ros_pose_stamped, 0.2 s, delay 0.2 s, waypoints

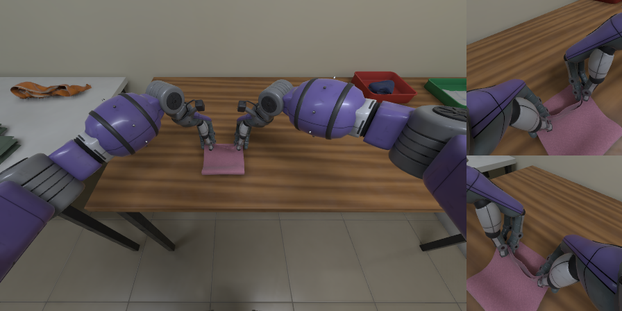R 573 -18 46, -36 25 -90, 92 24 -30, 0, tips 14 43 125, 22 51 126, 3 50 127, -11 41 119. L 573 76 47, -37 -25 -90, -92 24 31, 0, tips 16 -42 126, 21 -55 126, 4 -53 128, -11 -41 118. Base. Head 0 52. Camera 168 0 506, 62 0 -78, 0 -100 0
right_pose: {position: {x: 0.5734, y: -0.0177, z: 0.0462}, orientation: {x: -0.616, y: -0.755, z: 0.018, w: 0.224}}
right_gripper: {position: 0.0000}
right_thumb: {thumb_x: 0.0137, thumb_y: 0.0430, thumb_z: 0.1250}
right_index: {index_x: 0.0220, index_y: 0.0513, index_z: 0.1260}
right_middle: {middle_x: 0.0028, middle_y: 0.0497, middle_z: 0.1270}
right_ring: {ring_x: -0.0112, ring_y: 0.0415, ring_z: 0.1185}
left_pose: {position: {x: 0.5735, y: 0.0763, z: 0.0471}, orientation: {x: 0.617, y: -0.753, z: -0.020, w: 0.228}}
left_gripper: {position: 0.0000}
left_thumb: {thumb_x: 0.0162, thumb_y: -0.0422, thumb_z: 0.1255}
left_index: {index_x: 0.0215, index_y: -0.0551, index_z: 0.1262}
left_middle: {middle_x: 0.0039, middle_y: -0.0532, middle_z: 0.1281}
left_ring: {ring_x: -0.0115, ring_y: -0.0412, ring_z: 0.1184}
base: {forward: 0.0000, left: 0.0000, turn_left: 0.000}
head: {pan: 0.000, tilt: 0.902}

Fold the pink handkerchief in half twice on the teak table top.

right_pose: {position: {x: 0.5903, y: -0.0195, z: 0.0272}, orientation: {x: -0.623, y: -0.746, z: 0.039, w: 0.234}}
right_thumb: {thumb_x: 0.0215, thumb_y: 0.0882, thumb_z: 0.0967}
right_index: {index_x: 0.0172, index_y: 0.0216, index_z: 0.1094}
right_middle: {middle_x: 0.0054, middle_y: 0.0341, middle_z: 0.1171}
left_pose: {position: {x: 0.5911, y: 0.0757, z: 0.0289}, orientation: {x: 0.621, y: -0.746, z: -0.037, w: 0.236}}
left_thumb: {thumb_x: 0.0216, thumb_y: -0.0897, thumb_z: 0.0962}
left_index: {index_x: 0.0186, index_y: -0.0261, index_z: 0.1108}
left_middle: {middle_x: 0.0053, middle_y: -0.0331, middle_z: 0.1164}
left_ring: {ring_x: -0.0115, ring_y: -0.0418, ring_z: 0.1184}
base: {forward: -0.0002, left: -0.0002, turn_left: 0.000}
head: {pan: -0.002, tilt: 0.902}
